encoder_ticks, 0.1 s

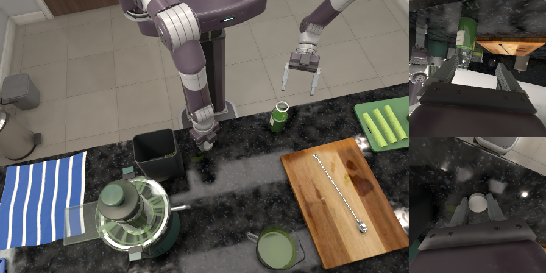R joints -17 70 10 92 1 8 -13, 428 -71 20, 0 0 -100, -48 87 0, 41. L joints 58 58 38 108 -74 -68 -27, 350 279 127, 80 -40 -45, 45 89 1, 88. Torso joints 944. Camera 910 -104 1006, -46 3 -89, 19 98 -7
1849,2840,2164,3094,2061,2141,1904,41,2711,2712,2477,3281,1209,1273,1735,88,944

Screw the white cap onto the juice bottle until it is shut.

1844,2784,2164,3135,2059,2158,1910,31,2674,2744,2501,3261,1253,1247,1704,88,944
